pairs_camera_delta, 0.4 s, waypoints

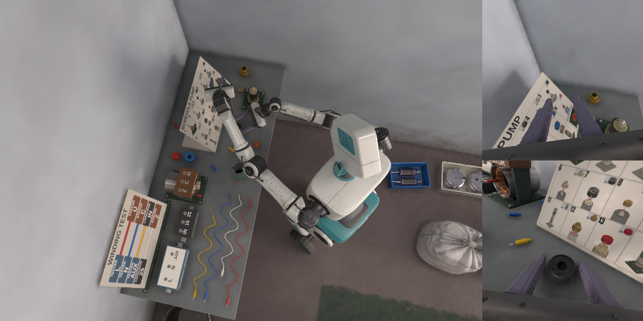R -27 -180 2025, -77 41 48, -31 -91 28, 70. L -113 -387 1782, -11 -60 80, 98 -18 1, 41. Base. Camera 1912, -4 -28 -96

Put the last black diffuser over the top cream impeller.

R: position x=+0 y=+0 z=+1 grip=-22 | L: position x=+0 y=+0 z=+0 | base forward=+0 left=+0 turn_left=+0.0
